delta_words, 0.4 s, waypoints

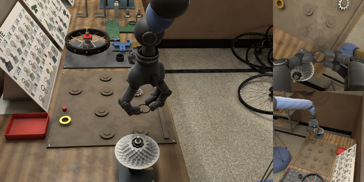R 49 587 659, 1 100 2, 86 -2 51, 28, tips 0 -27 158, 15 24 160, -15 24 160. Base. Camera 728, 3 62 79, 100 -4 0

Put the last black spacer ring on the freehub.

R left 14 up 18 near 93 tipnear 1 ccw 7 close 15t500502499i500498499m500499499 B500500500
